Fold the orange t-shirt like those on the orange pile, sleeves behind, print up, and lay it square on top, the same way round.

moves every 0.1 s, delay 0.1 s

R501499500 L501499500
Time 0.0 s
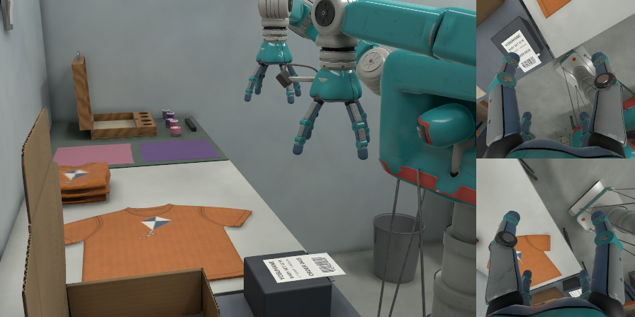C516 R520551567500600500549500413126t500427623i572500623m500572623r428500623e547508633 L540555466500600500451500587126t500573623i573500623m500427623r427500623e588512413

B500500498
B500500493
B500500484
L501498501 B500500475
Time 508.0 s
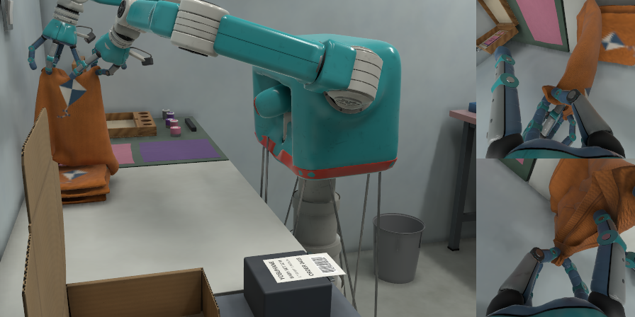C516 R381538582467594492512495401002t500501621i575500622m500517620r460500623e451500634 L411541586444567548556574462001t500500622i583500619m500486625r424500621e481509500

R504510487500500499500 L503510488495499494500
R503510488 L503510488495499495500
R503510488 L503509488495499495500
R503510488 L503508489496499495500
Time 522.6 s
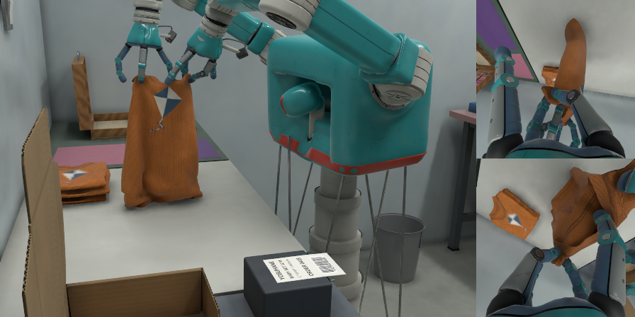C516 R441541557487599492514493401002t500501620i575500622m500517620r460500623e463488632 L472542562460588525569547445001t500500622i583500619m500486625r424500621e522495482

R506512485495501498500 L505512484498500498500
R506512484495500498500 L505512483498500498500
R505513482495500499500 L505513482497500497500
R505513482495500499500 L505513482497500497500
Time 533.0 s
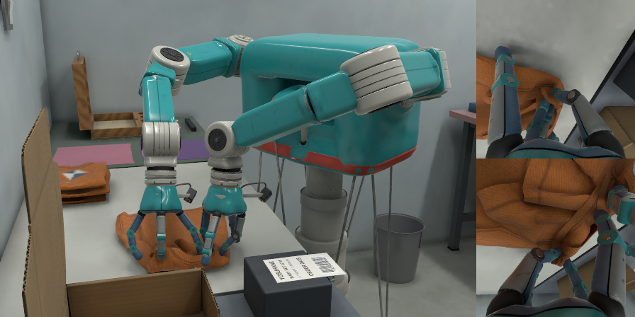C516 R460610473500594466516467407003t500502620i575500622m500518620r460500623e457536559 L491612479494599484594500465001t500500622i583500619m500486625r424500621e554527460

hold
hold
hold
hold
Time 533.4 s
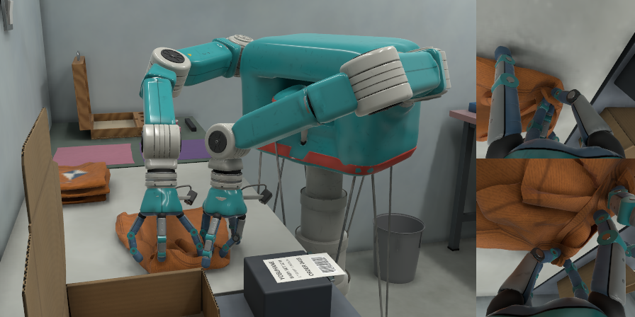C516 R460611473500594466516467407003t500502620i575500622m500518620r460500623e457537559 L491612479494599484594500465001t500500622i583500619m500486625r424500621e554528459

Rt500499497m500503501
Rt500491500m500512503
Rt500491499
Rt500487502
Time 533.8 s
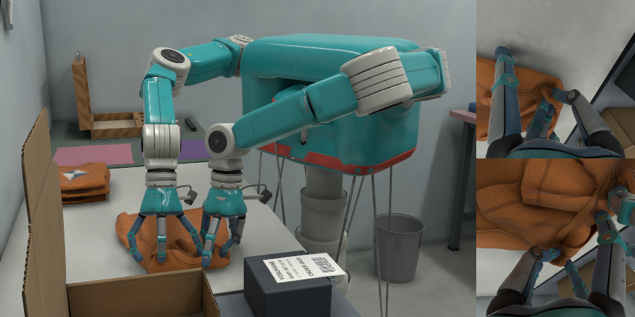C516 R460611473500594466516467407008t500499619i575500622m500521622r460500623e457537559 L491612479494599484594500465001t500500622i583500619m500486625r424500621e554528459

Rt500484503
Rt500483504
hold
hold
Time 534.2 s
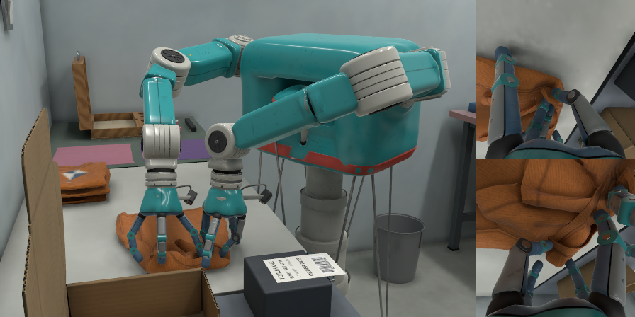C516 R460611473500594466516467407034t500482622i575500622m500529623r460500623e457537559 L491612479494599484594500465001t500500622i583500619m500486625r424500621e554528459

hold
hold
hold
R500495501 Lt500478482i503500498m500538468r498500500
R500491502 Lt500495493i504500497m500523484r490500495
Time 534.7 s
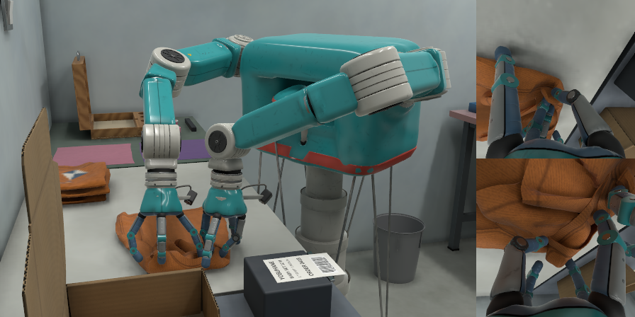C516 R460611473500594466516467407041t500476623i575500622m500530623r460500623e457537559 L491612479494599484594500465001t500500622i583500619m500486625r424500621e554528459

R500489502 Lt500515500i509500494m500500496r488500493
R501489502 Lt500521501m500491498r486500491
R500489502 Lt500522502m500488500r487500491
R500489503 Lm500488501r490500493
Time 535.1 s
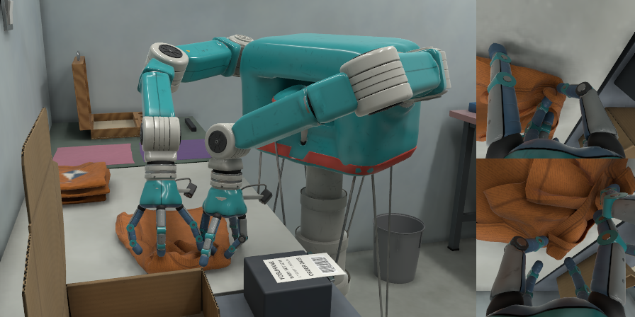C516 R460607473500594466516467407041t500476623i575500622m500530623r460500623e456534560 L491612479494599484594500465018t500516622i588500615m500484622r411500614e554528459

R500490503 Lt500504500m500495501
R500490502 Lt500499500i503500497
R500489502 Li503500497
R500490503
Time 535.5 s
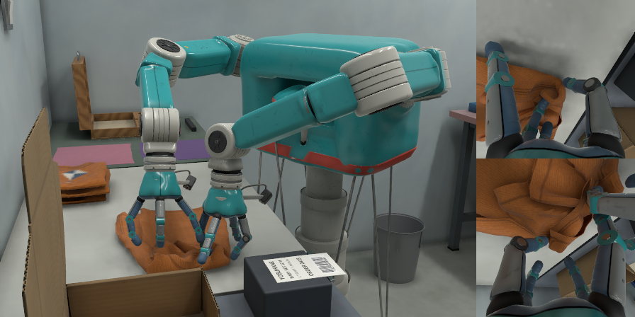C516 R460603474500594466516467407041t500476623i575500622m500530623r460500623e454531561 L491612479494599484594500465034t500524623i590500614m500477623r405500609e554528459

R500493502 Li504500497
R501497501
Li503500497
Li503500497
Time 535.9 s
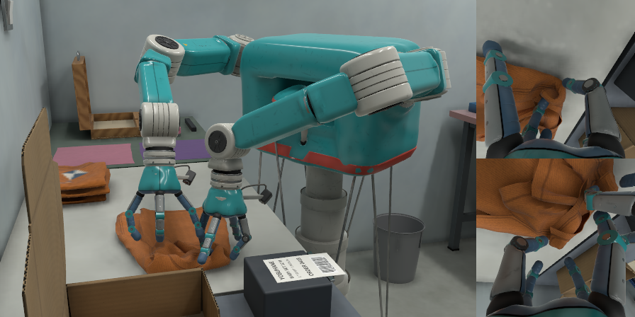C516 R460601475500594466516467407041t500476623i575500622m500530623r460500623e454529562 L491612479494599484594500465033t500523623i592500612m500477623r405500610e554528459

R500498501 Li504500496
R496496504501501500500 L500495500
R492494507501503499500 L499491499
R489492509501504499500e493491506 L498488500i501500499
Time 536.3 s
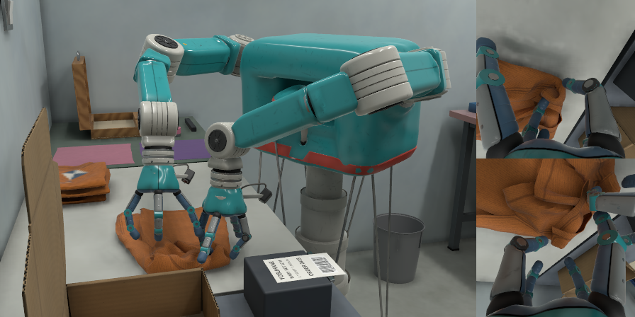C516 R459600476500594467515468407041t500476623i575500622m500530623r460500623e453529562 L491611478494599484594500465033t500523623i596500609m500477623r405500610e554527459

R488491510501504499500 L498487500
R487491510501504499500 L499487500
R487491511502504499500 L499487501
R487491513502505499500 L498486502
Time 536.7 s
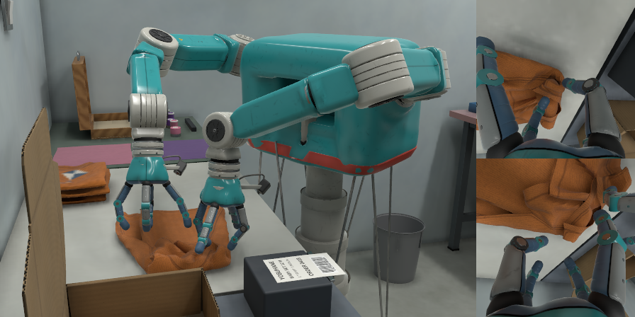C516 R453597480499595469508469405041t500476623i575500622m500530623r460500623e449526565 L490606478494599484594500465033t500523623i596500608m500477623r405500610e554525460

R487491514501505499500 L499486502
R486492516502506499500 L499487503
R487492517502507499500 L499488503
R488493518503509498500e492489511 L499490505501498500500
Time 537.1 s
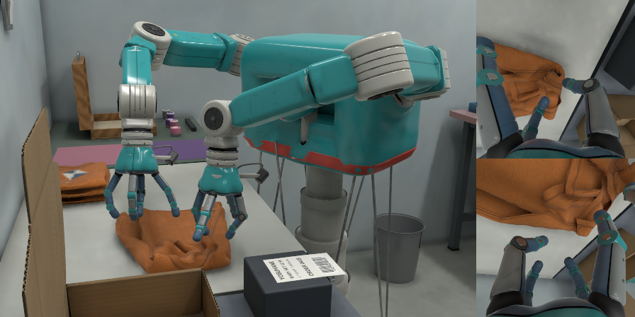C516 R447594486498596471499471404041t500476623i575500622m500530623r460500623e445522570 L489601479494599484594500465033t500523623i596500608m500477623r405500610e554522460

R490495518504511497500 L499491507503496500500
R495497511502507498500 L500494506502497500500
R498498504
hold
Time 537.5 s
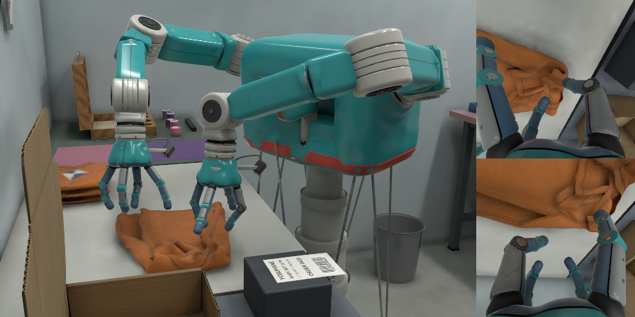C516 R443593492498597474487474404041t500476623i575500622m500530623r460500623e442519574 L489599481494599486595501469033t500523623i596500608m500477623r405500610e554521460

hold
R496497509502507498500t500498500i518500490m500497500r477500501 L500495511502496501500t500504500m500496500
R492496518505514497500i517500490r448500489 L500492522504493501500
R490495522505516496500t500498500i515500491r453500489 L499491530504492500500m500497500
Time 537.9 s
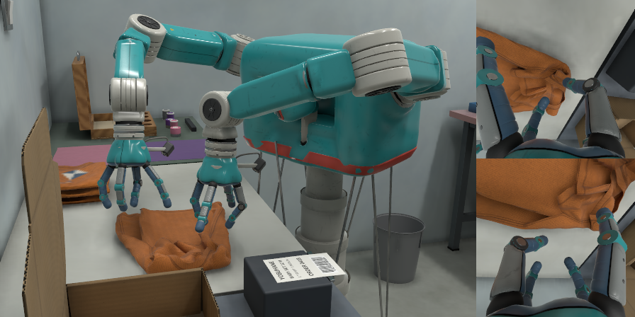C516 R442592495498597477480477405041t500475623i583500618m500529623r450500625e441518575 L489598484494599488596502472036t500525623i596500608m500475623r405500610e554520461

R490496522505517496500i509500493 L499491534504492500500
R490496522505517496500i506500495r488500492 L500492537504492501500e488494510
R491496522505516496500r492500494 L501494538505492501500e487495511
R491496521505516496500 L500495538505492500500
